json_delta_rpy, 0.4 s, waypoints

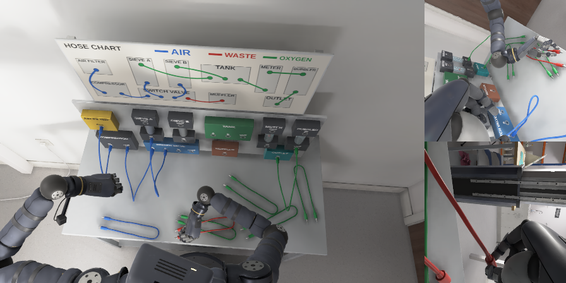R 273 14 73, -14 73 -67, -98 -19 0, 0, tips 15 41 124, 15 63 125, 6 43 72, -10 40 64, -21 39 58. L 406 226 372, 41 -7 -91, 17 99 0, 19, tips 15 -23 124, 15 -71 125, 6 -43 74, -10 -40 66, -21 -39 59. Base. Camera 69 -112 1442, 42 -2 -91, -5 -100 -1

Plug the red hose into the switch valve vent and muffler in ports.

{"right": {"position": {"x": 19.6, "y": -3.7, "z": 118.6}, "rotation": {"roll": 4.5, "pitch": 1.3, "yaw": -7.5}, "thumb": {"thumb_x": 3.9, "thumb_y": 28.5, "thumb_z": -14.6}, "index": {"index_x": 6.0, "index_y": -29.3, "index_z": -12.8}, "middle": {"middle_x": 0.0, "middle_y": 0.1, "middle_z": -4.7}, "ring": {"ring_x": 0.1, "ring_y": -0.1, "ring_z": -4.7}, "little": {"little_x": 0.5, "little_y": 0.0, "little_z": -3.6}}, "left": {"position": {"x": 0.0, "y": 0.1, "z": -0.4}, "rotation": {"roll": 0.1, "pitch": -0.4, "yaw": -0.2}, "thumb": {"thumb_x": 0.6, "thumb_y": 0.6, "thumb_z": -0.1}, "index": {"index_x": -0.2, "index_y": 0.4, "index_z": -0.1}, "middle": {"middle_x": -0.1, "middle_y": -0.2, "middle_z": 0.3}, "ring": {"ring_x": -0.1, "ring_y": -0.1, "ring_z": -0.1}, "little": {"little_x": -0.4, "little_y": -0.2, "little_z": -0.3}}, "base": {"forward": -0.3, "left": 0.0, "turn_left": 0.0}}
